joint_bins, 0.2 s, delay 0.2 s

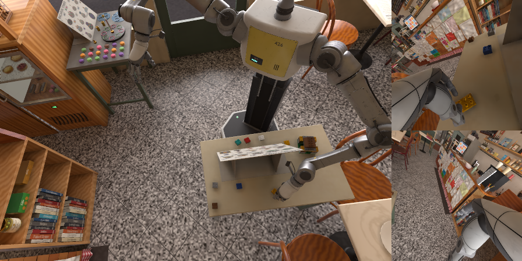R joints 56 113 -48 112 -81 56 -157, 503 -439 555, 0 0 -100, 100 0 0, 104, tips 9 -10 133, 25 112 135, 6 113 135, -11 113 131. L joints 20 65 -73 95 -3 -25 82, 516 378 35, 0 0 -100, -98 19 0, 9, tips 17 -32 122, 18 -69 124, 7 -47 80, -11 -43 72. Torso joints 862. Base. Camera 886 225 1268, -32 -34 -88, -58 81 -11

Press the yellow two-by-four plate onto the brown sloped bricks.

128 128 128 128 128 128 128 255 128 128 128 128 128 128 128 128 128 128 128 128 127 125 128 123 128 132 127 23 128 128 128 128 128 128 128 128 128 128 128 128 128 128 128 128
